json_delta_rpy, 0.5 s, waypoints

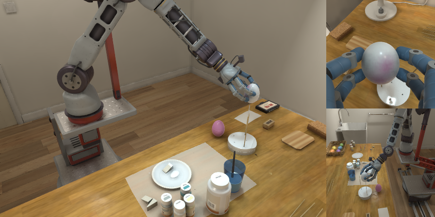R 754 560 1006, 71 39 -59, 47 -88 -1, 42, tips 19 -29 146, 18 29 146, -18 30 146, -18 -30 146. Base. Camera 1319 -180 1460, -74 43 -51, 53 85 -5

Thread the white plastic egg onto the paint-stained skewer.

{"arm": {"position": {"x": -1.0, "y": 0.0, "z": -1.1}, "rotation": {"roll": -0.5, "pitch": 0.0, "yaw": 0.0}, "grip": 0.22, "thumb": {"thumb_x": -0.4, "thumb_y": 16.2, "thumb_z": -5.2}, "index": {"index_x": 2.0, "index_y": -24.0, "index_z": -7.0}, "middle": {"middle_x": 2.0, "middle_y": -25.0, "middle_z": -8.0}, "ring": {"ring_x": 2.0, "ring_y": 26.0, "ring_z": -8.0}}}
